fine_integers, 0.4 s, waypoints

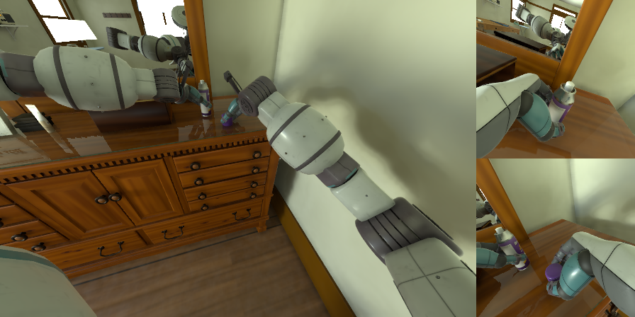R 783 383 967, -1 71 -71, 100 1 0, 39, tips 21 28 153, 30 86 155, 6 87 154. L 815 528 992, 71 -30 -64, -40 -92 -1, 40, tips 22 -27 153, 30 -87 154, 6 -88 154. Camera 249 41 1255, 68 37 -63, 48 -88 0
78318,38301,96669,-17517,-17663,-7198,3880,2128,2752,15294,3018,8648,15452,579,8697,15401,81513,52760,99154,26454,-5598,12405,3991,2155,-2725,15311,2952,-8668,15445,555,-8843,15440

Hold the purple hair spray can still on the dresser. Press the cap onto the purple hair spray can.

78317,38297,96886,-17517,-17663,-7197,2412,2426,5729,14501,2904,6607,14941,593,7653,15113,81508,52768,99142,26447,-5600,12408,2533,2367,-5736,14500,2902,-6709,14941,594,-7708,15141
